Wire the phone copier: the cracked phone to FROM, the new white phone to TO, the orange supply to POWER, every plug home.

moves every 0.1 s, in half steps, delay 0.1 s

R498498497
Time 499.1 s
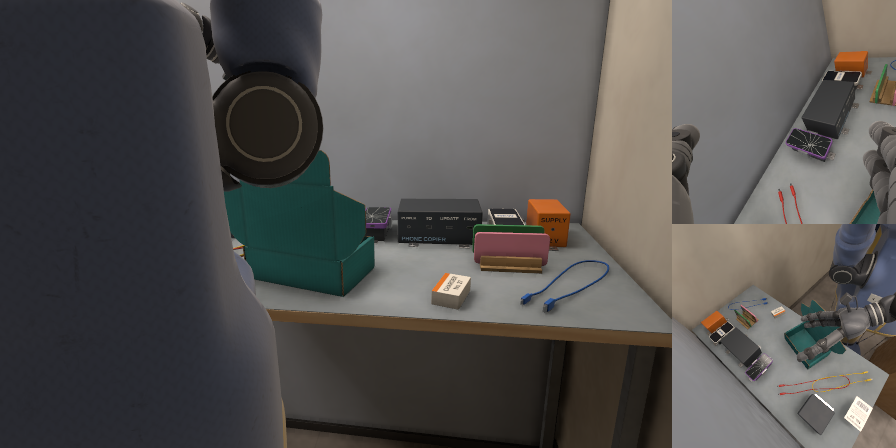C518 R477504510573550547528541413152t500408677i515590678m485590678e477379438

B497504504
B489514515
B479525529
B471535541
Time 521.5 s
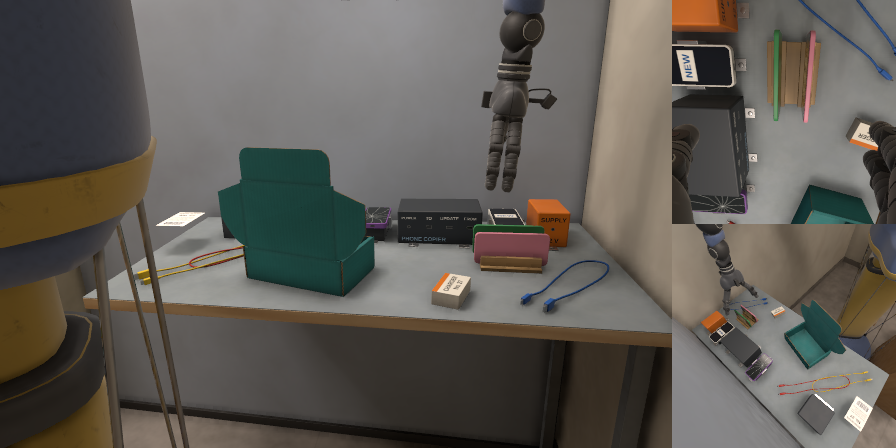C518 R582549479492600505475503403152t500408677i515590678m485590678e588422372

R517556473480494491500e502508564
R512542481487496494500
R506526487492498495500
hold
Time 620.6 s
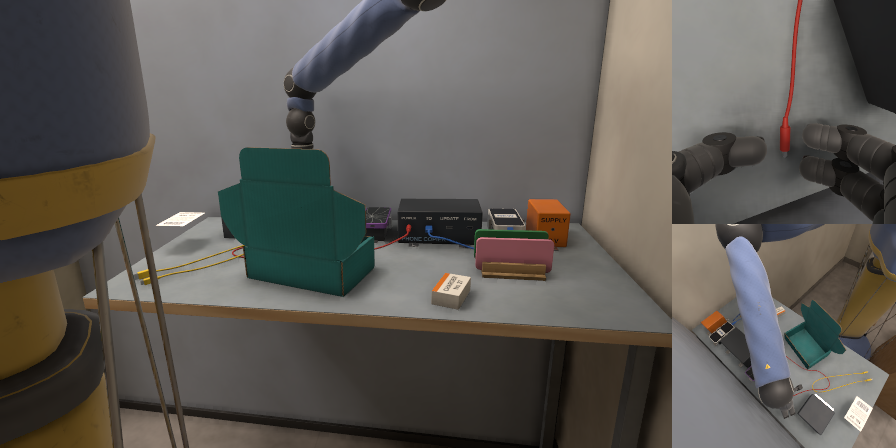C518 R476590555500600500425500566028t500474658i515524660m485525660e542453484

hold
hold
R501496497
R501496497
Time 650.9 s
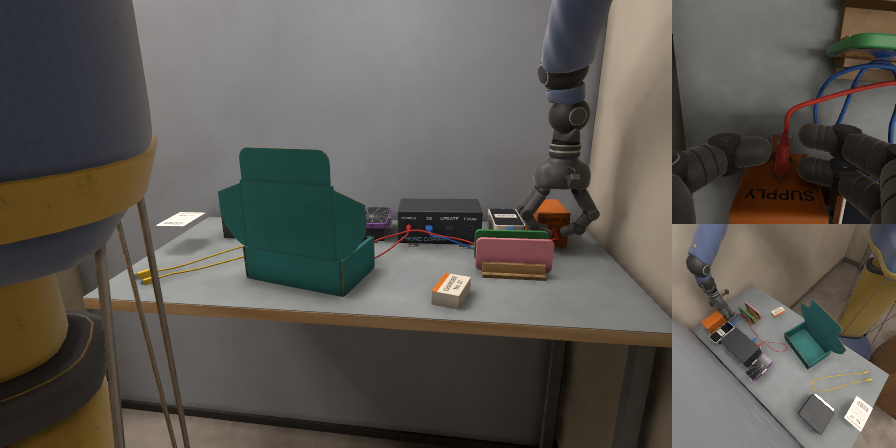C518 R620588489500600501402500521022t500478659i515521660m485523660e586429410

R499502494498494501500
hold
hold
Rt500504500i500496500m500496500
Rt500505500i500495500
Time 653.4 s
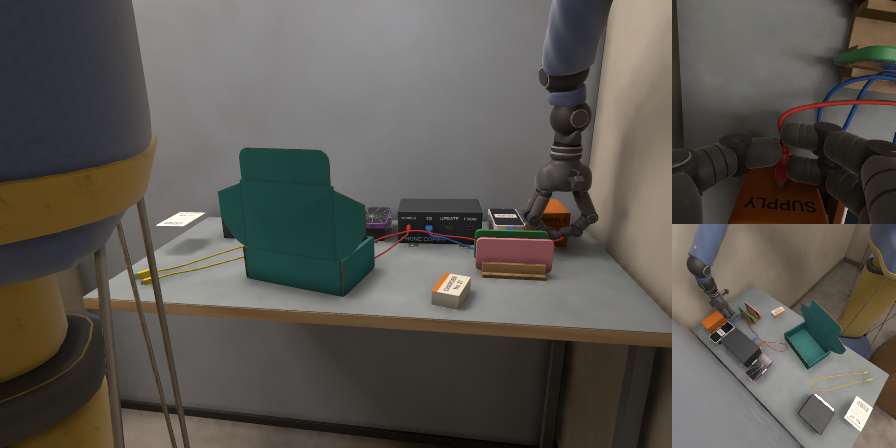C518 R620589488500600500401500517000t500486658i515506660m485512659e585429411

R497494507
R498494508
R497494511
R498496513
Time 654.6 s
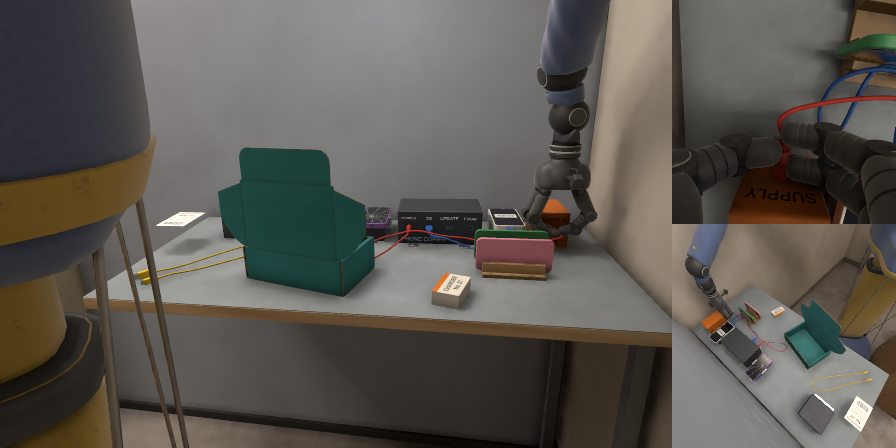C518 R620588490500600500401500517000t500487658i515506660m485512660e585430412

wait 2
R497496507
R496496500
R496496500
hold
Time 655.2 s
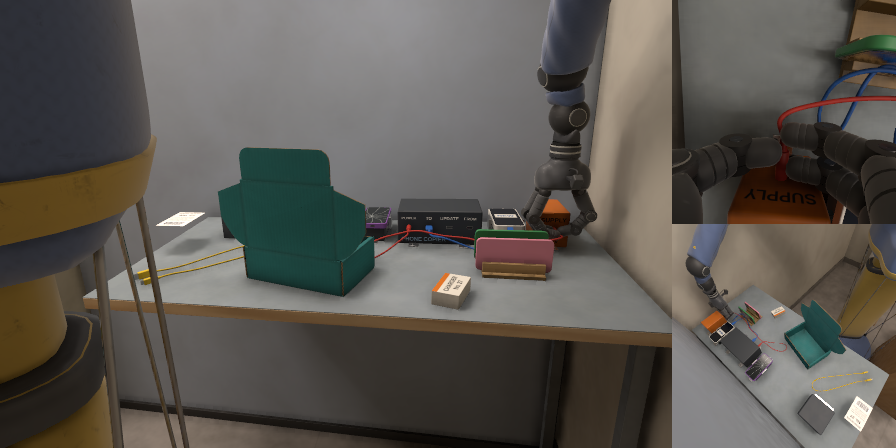C518 R620588490500600500401500517000t500487658i515506660m485512659e585429412

R497494502
hold
hold
R497496499
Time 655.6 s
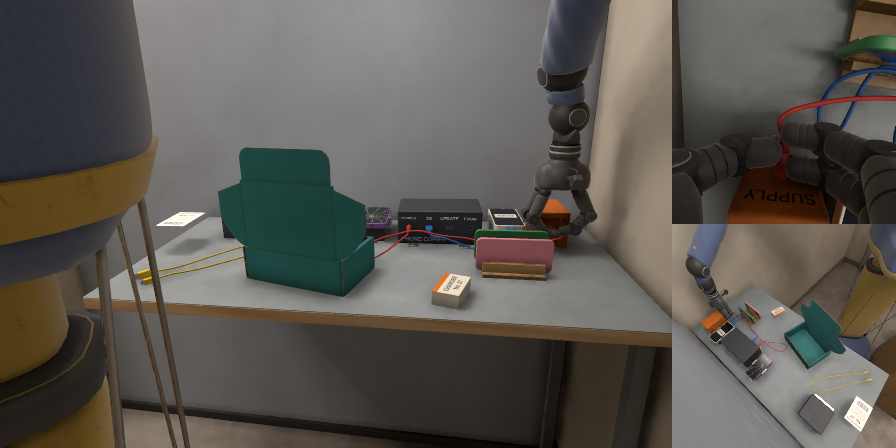C518 R620588490500600500401500517000t500487658i515506660m485512659e585429411

R496496498
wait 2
Rt500514493i500488494m500489495
Rt500498508i500506506m500505508
Rt500476517i500531516m500522514
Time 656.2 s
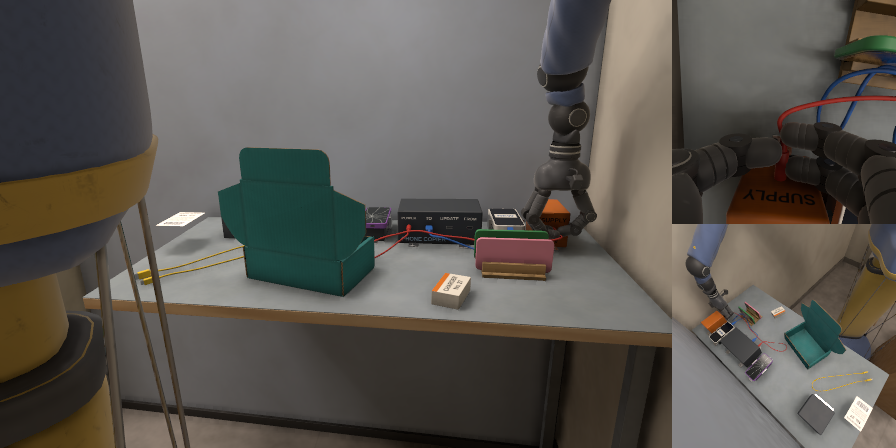C518 R620588490500600500401500517000t500486658i515507661m485512660e585429411

Rt500467517i500536517m500531515
Rt500467511i500538512m500527510
Rt500483503i500519503m500519505
Rt500495500i500507500
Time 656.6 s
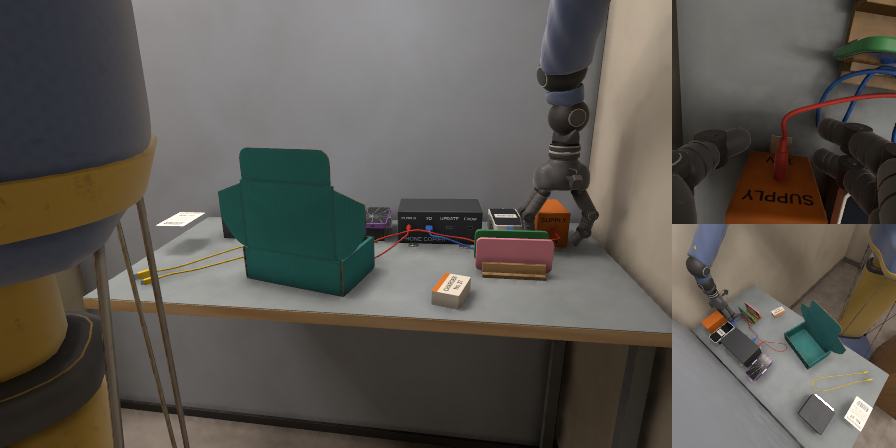C518 R620588490500600500401500516071t500452677i515547679m485543677e585429411

Rm500504501
Rt500500499m500501501
hold
R499496498t500499501
hold
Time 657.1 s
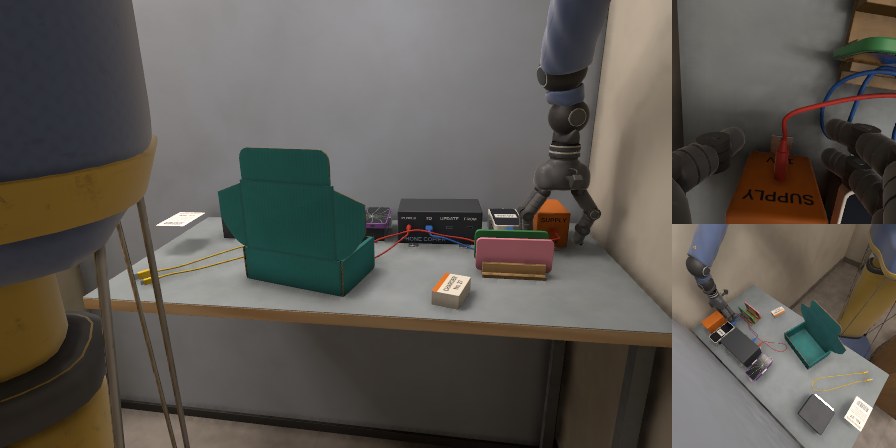C518 R620588490500600500401500516074t500451676i515548678m485547678e585429411

R499490498
R498478497
R496466493e503502489
R495454491
R489438486500494500500
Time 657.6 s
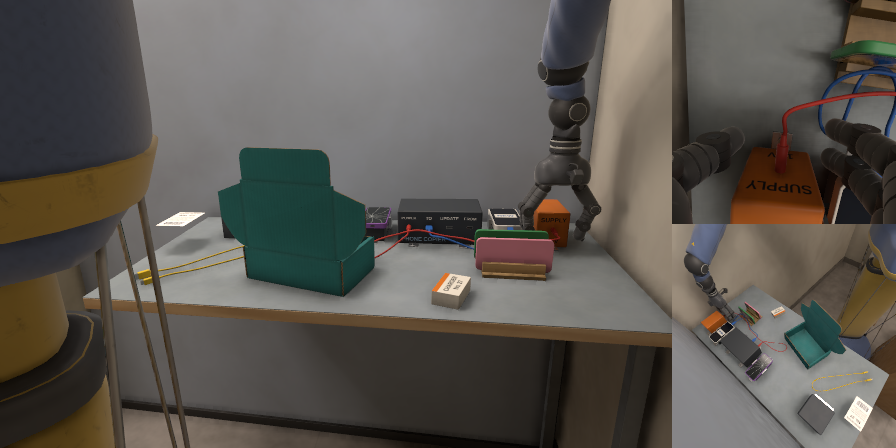C518 R620585489500600500401500516074t500451677i515548678m485547678e586428408

R478422479498488501500
R450424484498482501500
R414442497500476500500
R385466512500472500500e500496493
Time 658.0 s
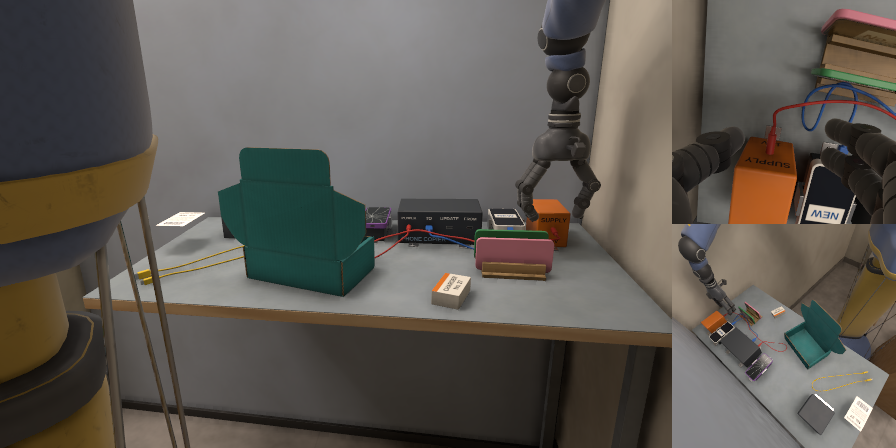C518 R612569486501600500400501506074t500451677i515548678m485547678e587420396

R375484522498470501500e500512512
R375496525499472503500
R376498527499472503500
R375498525498472501500
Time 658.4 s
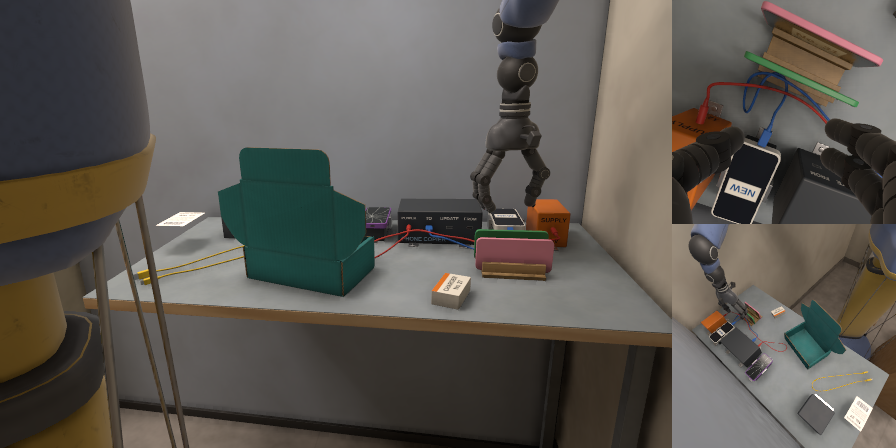C518 R586566491501600501401501485074t500451677i515548678m485547678e587421399

R373496526498472501500
R375496525499472503500e495528545
R376496524499472503500
R376496524501474502500
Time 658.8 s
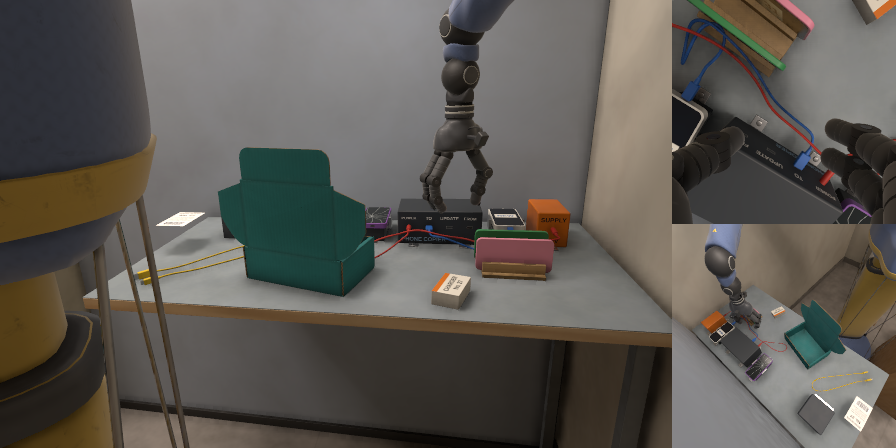C518 R558566497500600500407500464074t500451677i515548678m485547678e586426408

R376496524500474500500
R376496524498472501500
R375496525498472501500
R376496524500472500500
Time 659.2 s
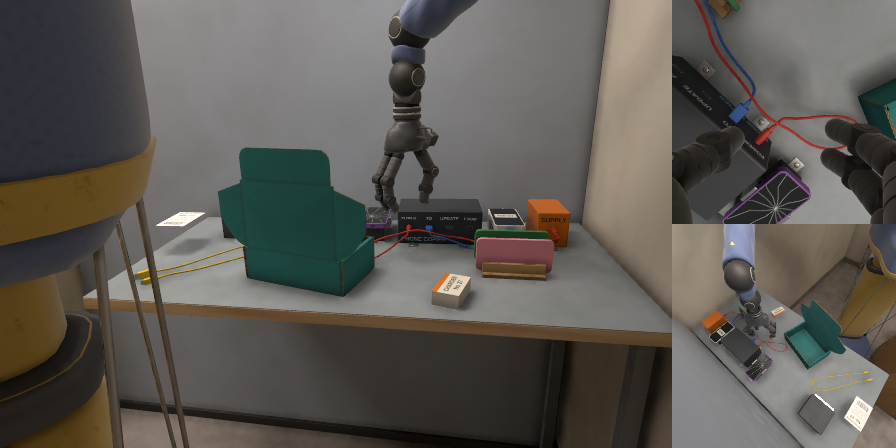C518 R535565502500600500415500447074t500451677i515548678m485547678e583430419

R376496524501472502500
R375496522501472502500
R375496522500472500500
R375496522498472501500e455542591
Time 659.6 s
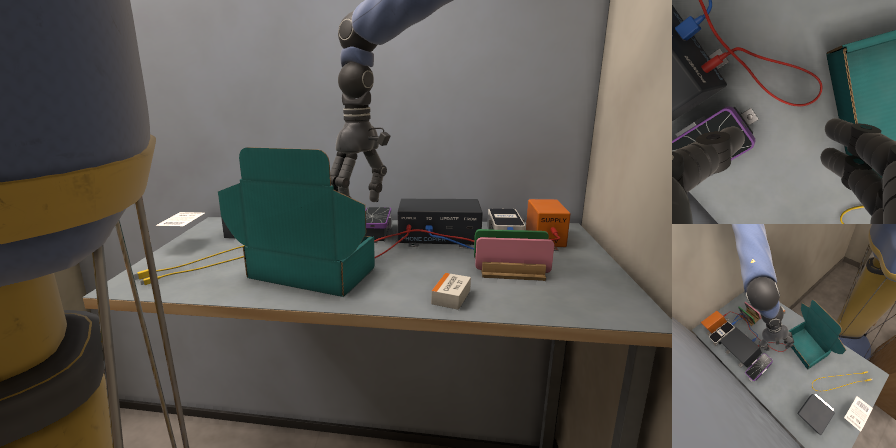C518 R504565508500600500430500429074t500451677i515548678m485547678e575442440

R374496521498470501500e449536592
R375494513500466500500
R374496504500462500500
R372494498500460500500
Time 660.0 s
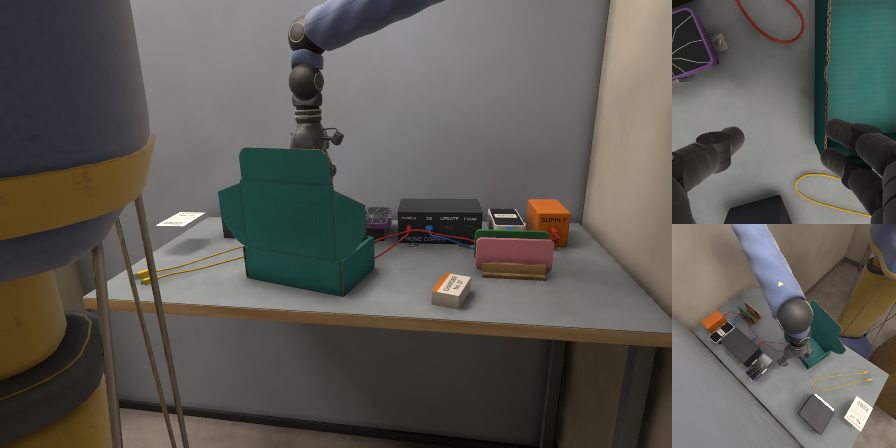C518 R477565512500600500449500414074t500451677i515548678m485547678e563451461

R373494491500456500500
R376496485501454502500e428532577
R375494480501450502500e424528575
R376494473500448500500e418526576
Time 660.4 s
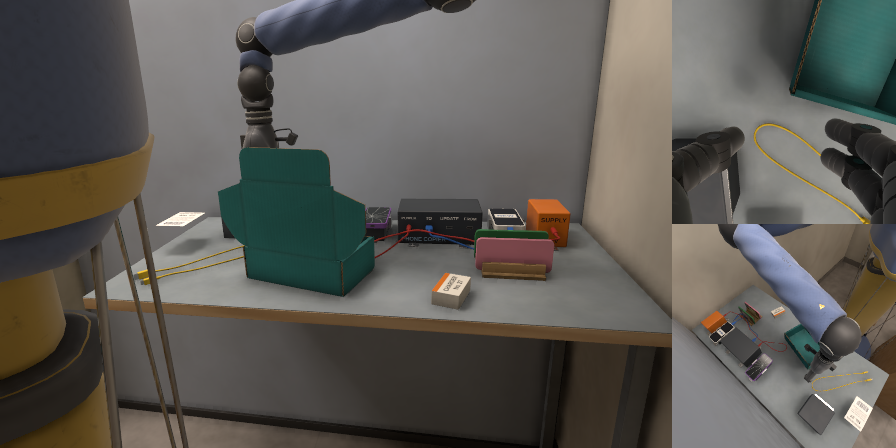C518 R450564510500600500481500402074t500451677i515548678m485547678e546458479

R378498465500448500500e413528572
R380502456500450500500e411522569
R386506448498452501500e406514565
R390512436498454501500e404494566
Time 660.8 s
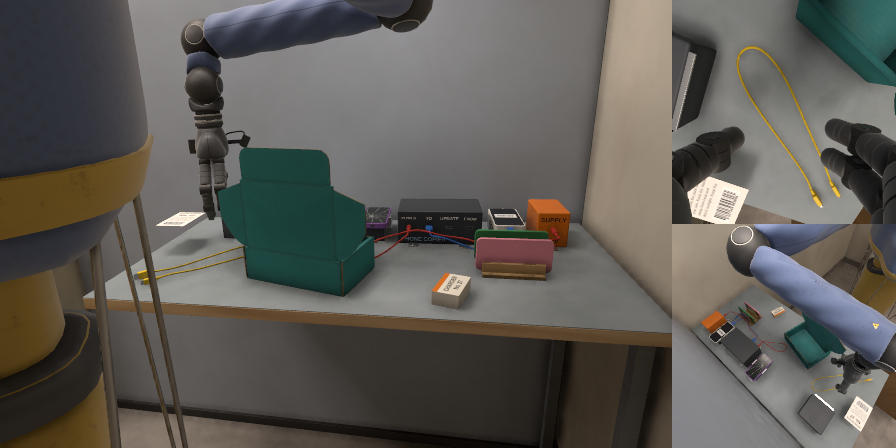C518 R426564504500600500515500401074t500451677i515548678m485547678e530462491

R398518424500456500500e393468570
R409528424500460500500e389450568
R421542431498466501500e392454557
R438552444498474501500e405464544
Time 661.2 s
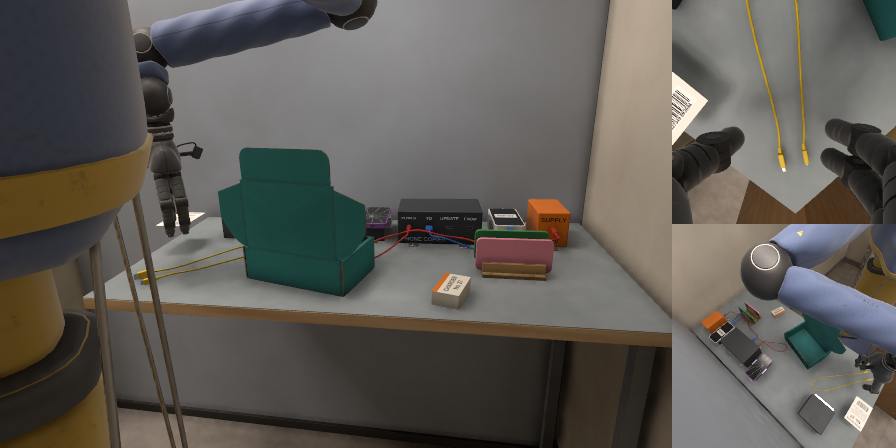C518 R402571488501600500550500413074t500451677i515548678m485547678e498454511

R460550461499484503500e436490522
R475542475499490503500e471518506
R487532482498494501500
R492522491
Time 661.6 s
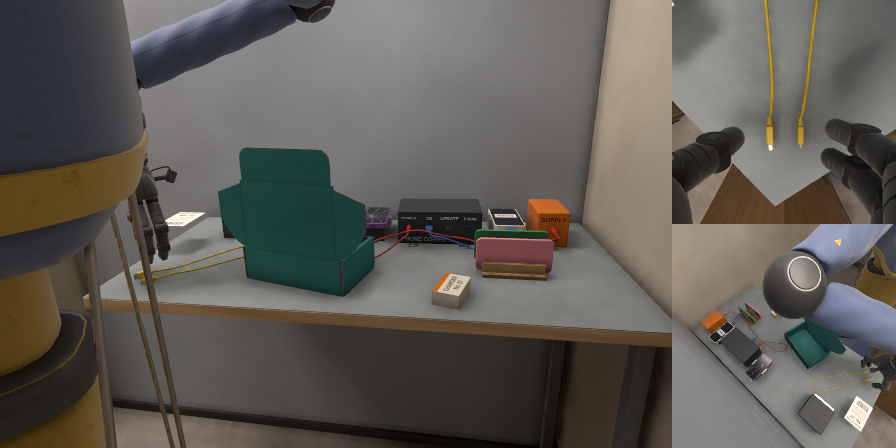C518 R394581480500600500560500420074t500451677i515548678m485547678e486455514

R495508496
hold
hold
hold
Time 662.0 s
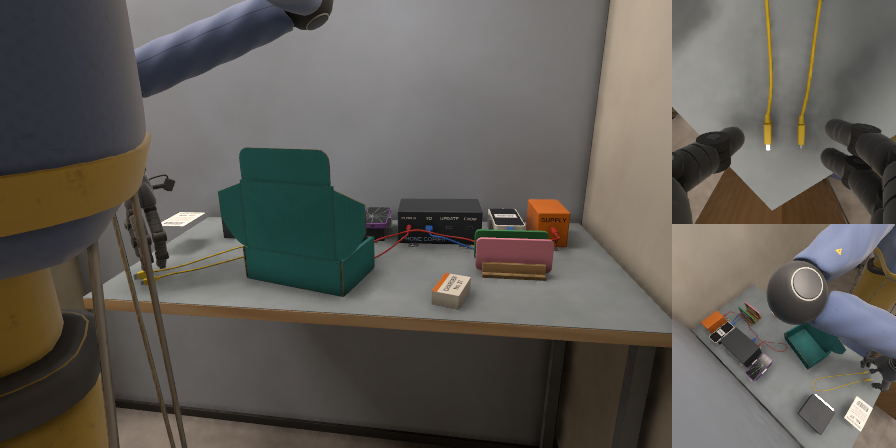C518 R393583480500600500560500420074t500451677i515548678m485547678e485456514

hold
R500498496
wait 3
R490500511503498501500
R481500526504494502500
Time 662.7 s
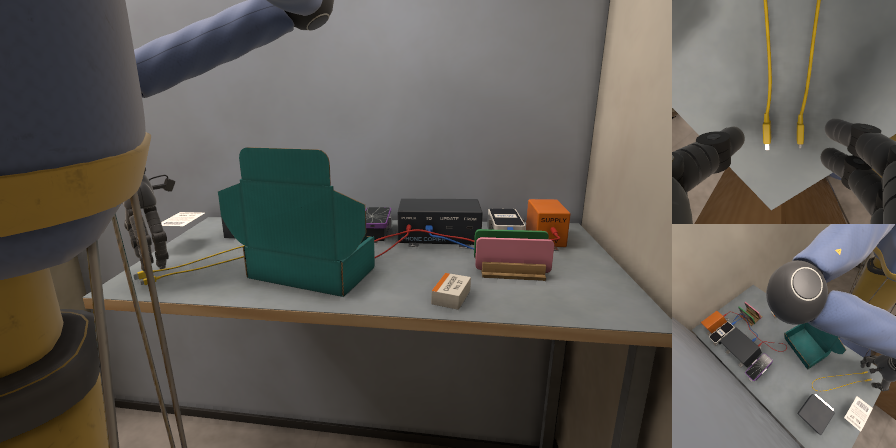C518 R393584480500600500561500420074t500451677i515548678m485547678e486457514

R470504539504492502500
R469510545504492502500
R479528527
R496542505e504526495
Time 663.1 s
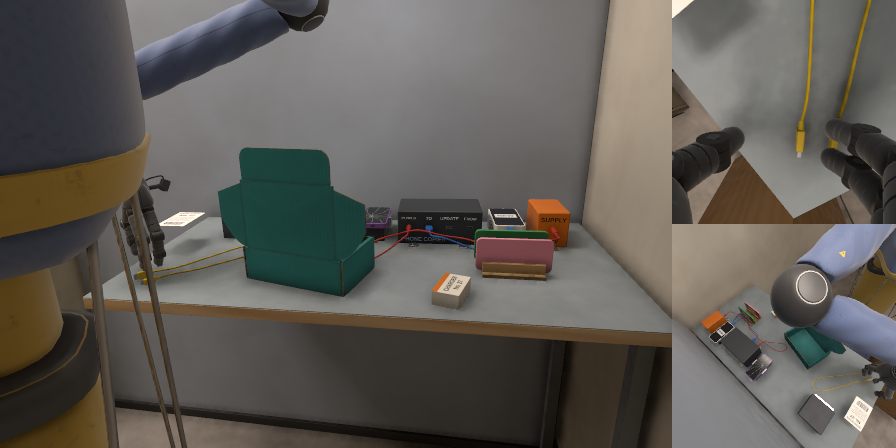C518 R387586488499600502565503424074t500451677i515548678m485547678e483457515

R516530481e516520492
R529508463502500503500e530508488
R528498462e533504489
R522498470e525504492
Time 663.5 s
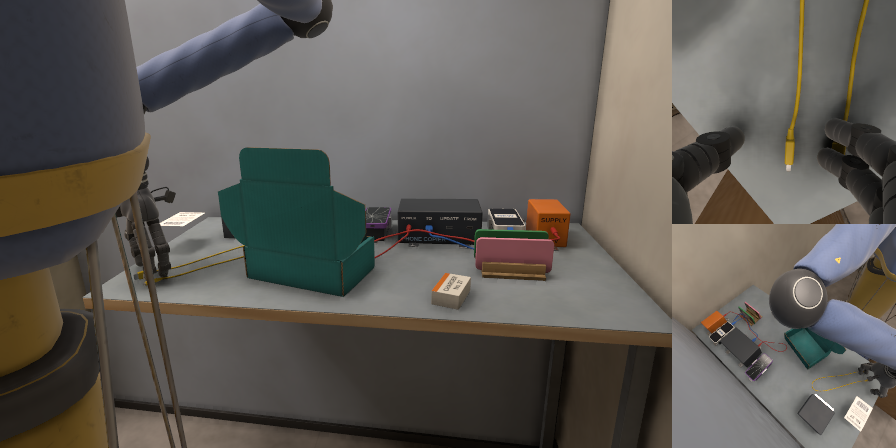C518 R391591484497600503565504424072t500451677i515548678m485543677e485461514

R515502479m500505501e514508492
R511502484m500508501e513504494
R507500489m500510501e510506494
R504500491m500512501
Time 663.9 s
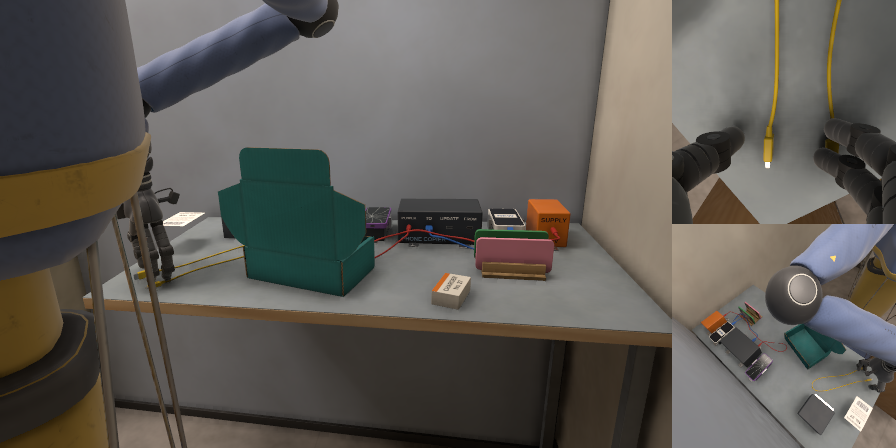C518 R394591481497600503565504424071t500451677i515547678m485541677e488461513

Rm500513501
Rm500513501
Rm500513501
Rt500503496i500497496m500502495
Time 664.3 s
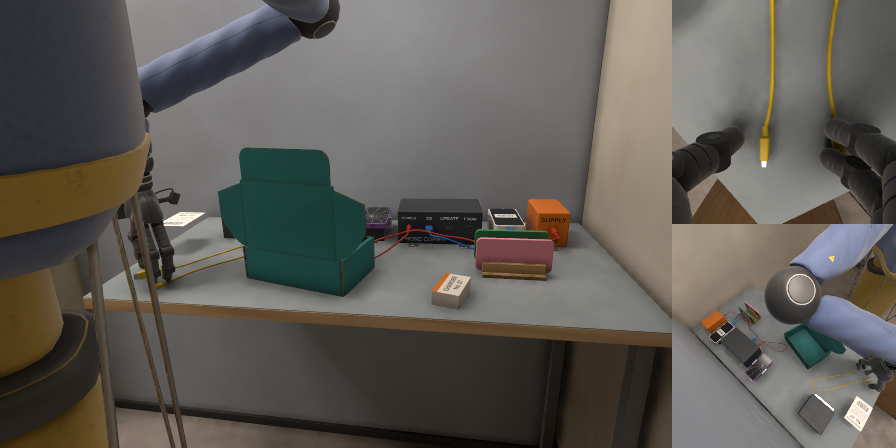C518 R394591480497600502565504424073t500451677i515547678m485546678e489461512

R498500501501500497500t500509490i500488484m500489483
R493500504t500512484i500488483m500486483
R490498506499500498500t500512486i500489487m500486488
R490496504t500508491i500490495m500488496
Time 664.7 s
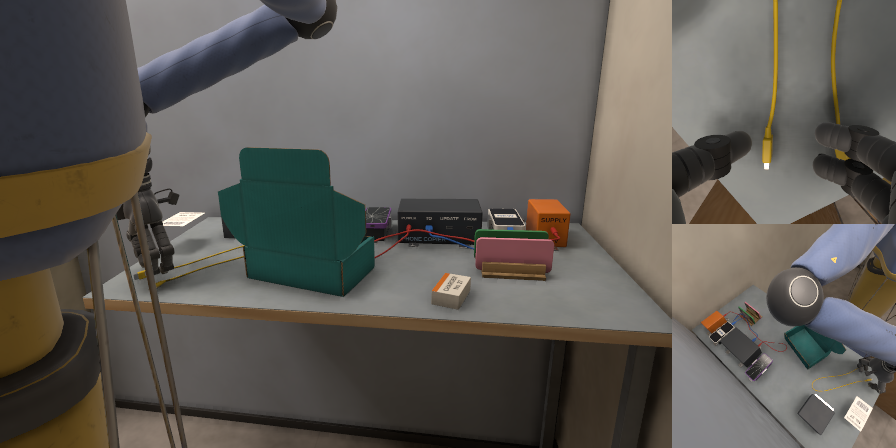C518 R393592481498600502565503424051t500462665i515535663m485535662e487461513

R490496504t500505496i500491499m500490499
R491496505499500498500t500503498i500494499m500494499
R491498505t500504500i500497500m500497500
R492498502t500505501m500499500
